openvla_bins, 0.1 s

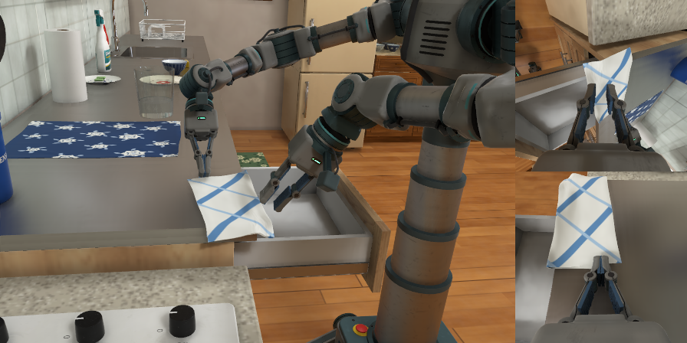R -113 -5 945, 12 92 -37, -98 4 -22, 0. L 28 45 759, -57 69 44, -82 -48 -32, 18. Base. Camera 1290, 4 -92 -38

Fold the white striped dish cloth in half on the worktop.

128 128 128 128 128 128 1 125 123 134 137 136 120 38 128 128 128
